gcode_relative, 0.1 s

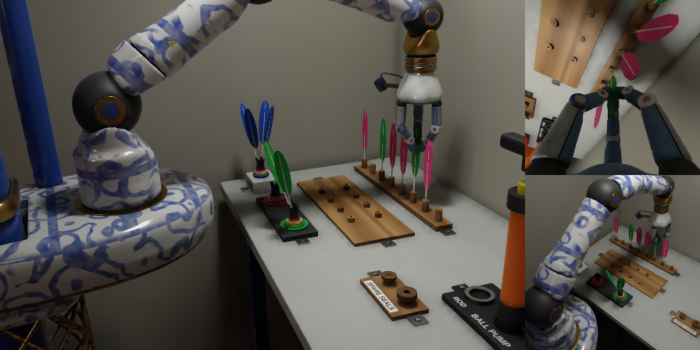R 648 -65 141, 0 0 -100, 99 -12 0, 1, tips 0 -7 148, 7 6 147, -7 6 147. Base. Camera -19 -911 475, 34 88 -35, 92 -38 -6

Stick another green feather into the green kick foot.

G91 G1 X-0.3 Y0.1 Z14.7 A0.0 B0.0 C0.0 S0.0
